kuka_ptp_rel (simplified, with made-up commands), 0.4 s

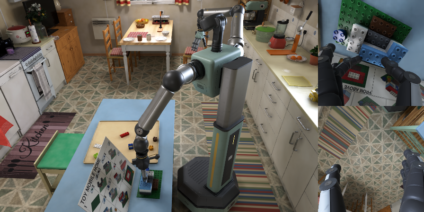R joints -29 139 29 95 -75 40 35, 528 -393 394, 0 0 -100, 0 100 0, 126, tips 0 -75 145, 23 74 147, 0 74 147, -23 74 147. L joints 51 131 -121 95 -26 20 31, -55 711 88, 1 1 -100, -89 46 0, 40, tips 0 30 144, 23 -79 145, 0 -27 145, -23 -78 145. Torso joints 786. Base. Camera -769 1164 1112, 64 -52 -56, -65 -76 -3

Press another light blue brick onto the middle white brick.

R: PTP_REL {A1 -0.14, A2 -0.41, A3 -0.52, A4 -0.47, A5 0.17, A6 -0.05, A7 -0.78}
L: PTP_REL {A1 -2.40, A2 2.53, A3 2.92, A4 2.33, A5 -1.03, A6 0.40, A7 -0.14}
L: GRIP(24.8)
L: SET_thumb({thumb_x 0.0, thumb_y 7.9, thumb_z 1.5})
L: SET_index({index_x 0.0, index_y -9.6, index_z -5.1})
L: SET_middle({middle_x 0.0, middle_y -10.5, middle_z 2.4})
L: SET_ring({ring_x 0.0, ring_y -10.3, ring_z -5.5})
